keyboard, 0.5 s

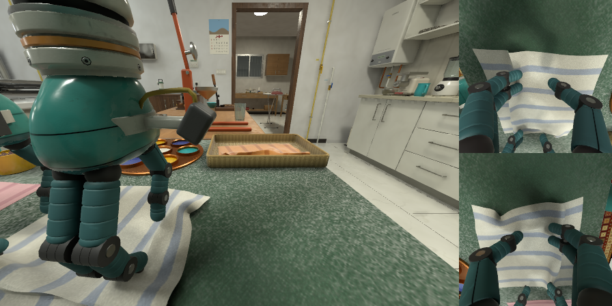R -92 138 123, 1 100 1, -10 1 -100, 39, tips 0 -28 145, 12 28 146, -12 28 146. L -245 140 138, 1 100 -1, 9 1 100, 40, tips 0 28 145, 12 -28 146, -12 -28 146. Base. Head 0 22. Camera 178, 0 38 93, 100 0 0

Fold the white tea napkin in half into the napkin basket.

R> d2 f20 s1 z2 thumb 0 -6 3 index 0 3 2 middle 0 5 1 L> d1 f19 w1 z3 thumb 0 9 3 index 0 -6 2 middle 0 -6 2
